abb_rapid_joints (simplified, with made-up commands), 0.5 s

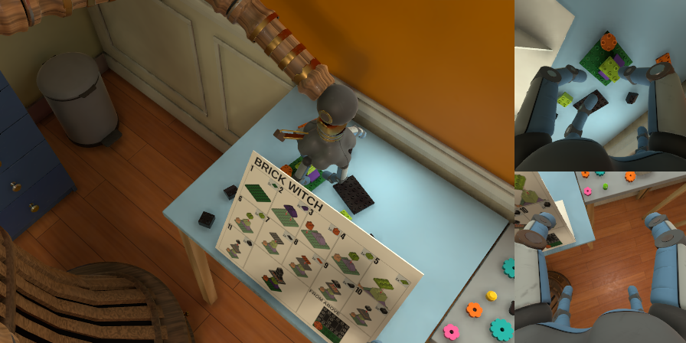R joints 26 16 0 122 19 -112 101, 645 -417 237, 49 9 -87, -36 -89 -29, 195, tips 0 -110 179, 109 0 179, 0 109 179, -109 0 179. L joints 28 81 -112 79 82 -71 -7, 740 149 84, -1 8 -100, -45 89 8, 58, tips 0 57 179, 47 0 179, 0 -21 176, -140 0 161. Torso joints 424. Base. Camera 460 -470 1198, 10 50 -86, 97 -22 -2
T_ROB_R: MoveAbsJ [25.6,16.0,-0.1,122.4,18.7,-112.4,101.2], v10, fine, tool0;
T_ROB_R: g_MoveTo 195.4;
T_ROB_R: Set_thumb [0.0,-109.6,178.9];
T_ROB_R: Set_index [109.4,0.0,179.0];
T_ROB_R: Set_middle [0.0,109.4,179.0];
T_ROB_R: Set_ring [-109.4,0.0,179.0];
T_ROB_L: MoveAbsJ [27.6,80.8,-112.1,79.5,82.0,-71.0,-7.4], v10, fine, tool0;
T_ROB_L: g_MoveTo 58.4;
T_ROB_L: Set_thumb [0.0,57.0,178.9];
T_ROB_L: Set_index [46.8,-0.1,178.5];
T_ROB_L: Set_middle [0.2,-21.0,175.5];
T_ROB_L: Set_ring [-140.3,0.0,160.6];
Set_torso [423.7];
Set_base [0.0,0.0,0.0];

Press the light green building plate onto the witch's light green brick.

T_ROB_R: MoveAbsJ [25.6,16.0,-0.1,122.4,18.6,-112.4,101.2], v10, fine, tool0;
T_ROB_L: MoveAbsJ [28.8,78.3,-110.5,78.2,81.8,-67.5,-10.0], v50, fine, tool0;
T_ROB_L: g_MoveTo 62.1;
T_ROB_L: Set_index [46.9,-0.1,178.5];
T_ROB_L: Set_middle [0.2,-25.0,178.5];
T_ROB_L: Set_ring [-140.5,0.0,160.5];
